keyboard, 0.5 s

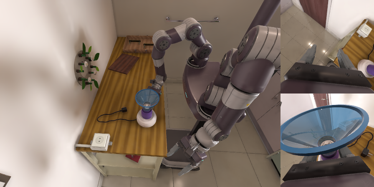R 37 732 549, -45 36 -82, -88 -1 48, 62. L 139 621 167, -52 82 -26, -44 1 90, 70. Base. Camera 897, -1 75 66, 100 1 0

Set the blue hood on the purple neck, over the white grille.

R> f14 x9
